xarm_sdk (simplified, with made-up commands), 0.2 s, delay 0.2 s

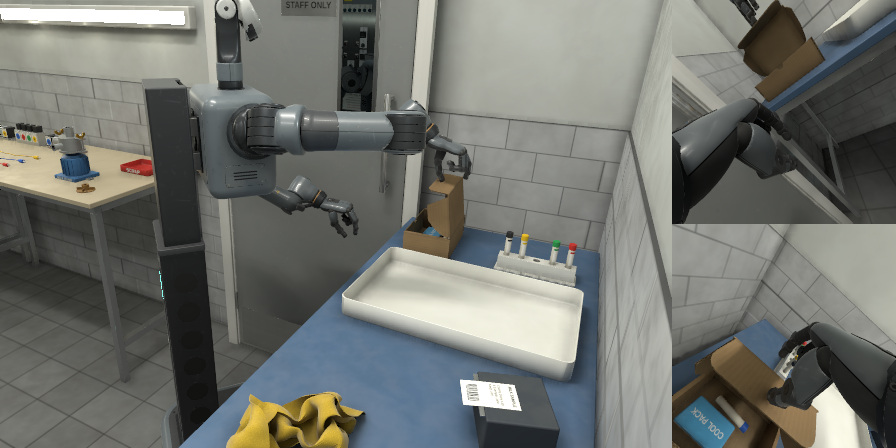R 661 -123 224, 15 -8 -99, 79 -59 17, 32, tips 17 13 123, 27 80 125, 6 44 75, -13 40 67. L 451 135 -26, 33 -23 -91, -76 51 -41, 13, tips 17 -26 124, 25 -67 125, 6 -44 75, -13 -40 66. Base. Camera -192 -1266 639, 36 85 -38, 92 -38 2
right.set_servo_cartesian([661.4, -123.0, 224.0, 170.3, -1.4, 53.1])
right.set_gripper_position(287)
right.move_thumb(16.5, 12.9, 123.2)
right.move_index(26.6, 80.1, 124.7)
right.move_middle(5.6, 43.5, 74.9)
right.move_ring(-13.1, 40.1, 67.2)
left.set_servo_cartesian([450.7, 135.3, -26.2, -156.0, -0.1, -124.2])
left.set_gripper_position(111)
left.move_thumb(16.7, -26.2, 123.7)
left.move_index(25.3, -66.6, 125.3)
left.move_middle(5.6, -43.7, 74.7)
left.move_ring(-13.1, -40.3, 66.5)
base.move(0.0, 0.0, 0.0)

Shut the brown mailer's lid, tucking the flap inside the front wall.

right.set_servo_cartesian([659.9, -121.2, 220.8, 170.7, -1.7, 53.1])
right.set_gripper_position(291)
right.move_thumb(17.4, 12.0, 124.2)
right.move_index(26.3, 80.2, 124.7)
right.move_middle(5.6, 43.5, 75.5)
right.move_ring(-13.1, 40.5, 67.3)
left.set_servo_cartesian([450.6, 135.3, -26.2, -156.0, -0.1, -124.2])
left.move_thumb(16.6, -25.8, 123.6)
left.move_middle(5.6, -43.7, 74.6)
left.move_ring(-13.1, -40.3, 67.1)
